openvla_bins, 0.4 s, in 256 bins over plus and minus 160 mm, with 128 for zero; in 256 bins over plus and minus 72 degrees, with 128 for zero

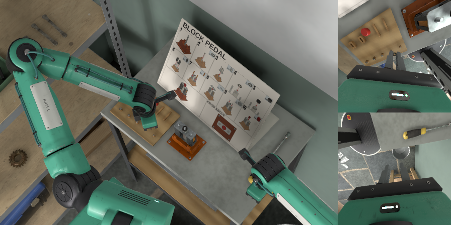R 275 237 1684, 5 40 91, 65 -71 27, 29. L -65 36 1926, 7 39 92, 22 89 -40, 9. Base. Camera 1857, -7 -40 -91

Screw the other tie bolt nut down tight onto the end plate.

128 128 128 128 128 128 67 157 119 87 123 100 63 1 128 128 128
